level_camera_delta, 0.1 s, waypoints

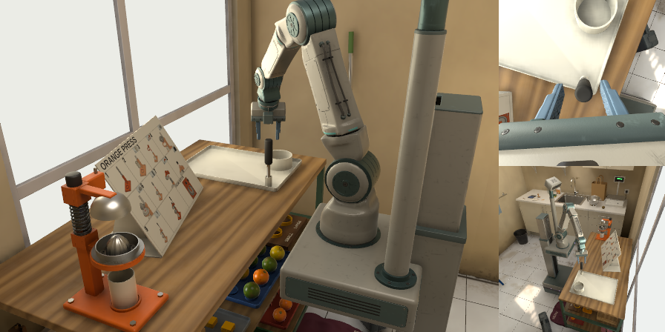R 57 511 1424, 1 96 29, 100 0 -4, 52. Base. Camera 702, -1 40 92, 100 1 0

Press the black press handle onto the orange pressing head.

R502510499500501500500 B500500500
